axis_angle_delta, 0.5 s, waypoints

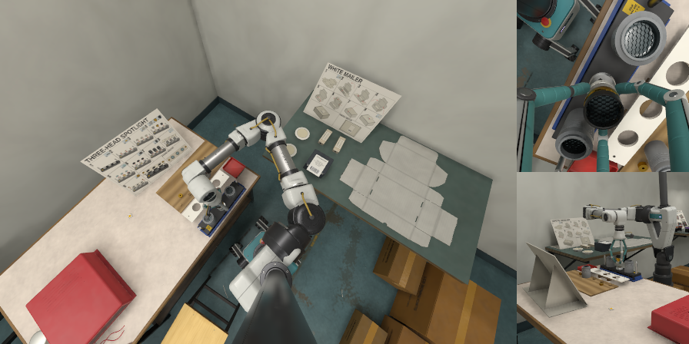R 390 -16 91, 0 0 -100, 99 17 0, 37, tips 0 -26 199, 21 13 199, -20 12 199. Base. Camera 133 -45 986, 25 -25 -93, -70 -71 0

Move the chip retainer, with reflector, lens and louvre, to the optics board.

position: 7.0 1.8 5.5; rotation: -0.72 0.61 0.34 0.1; gripper: 2.2; thumb: 0.0 1.7 -0.5; index: -1.9 -1.6 -0.8; middle: 1.9 -1.2 -0.7
